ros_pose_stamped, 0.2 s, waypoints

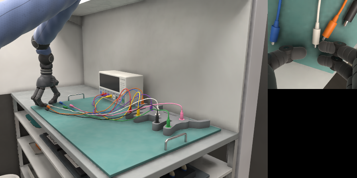R 602 109 905, -2 8 -100, -99 -11 1, 21, tips 0 -23 158, 15 20 160, -15 21 160. Base. Camera -10 -1005 1230, 76 61 -19, 63 -78 0
pose: {position: {x: 0.6018, y: 0.1090, z: 0.9053}, orientation: {x: -0.744, y: 0.667, z: 0.032, w: 0.024}}
gripper: {position: 0.0207}
thumb: {thumb_x: 0.0000, thumb_y: -0.0225, thumb_z: 0.1582}
index: {index_x: 0.0152, index_y: 0.0203, index_z: 0.1596}
middle: {middle_x: -0.0152, middle_y: 0.0209, middle_z: 0.1598}
base: {forward: 0.0000, left: 0.0000, turn_left: 0.000}

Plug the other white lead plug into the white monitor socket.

pose: {position: {x: 0.6029, y: 0.0969, z: 0.9054}, orientation: {x: -0.744, y: 0.667, z: 0.032, w: 0.025}}
gripper: {position: 0.0206}
thumb: {thumb_x: 0.0000, thumb_y: -0.0231, thumb_z: 0.1583}
index: {index_x: 0.0152, index_y: 0.0204, index_z: 0.1599}
middle: {middle_x: -0.0152, middle_y: 0.0208, middle_z: 0.1599}
base: {forward: 0.0000, left: 0.0001, turn_left: 0.000}
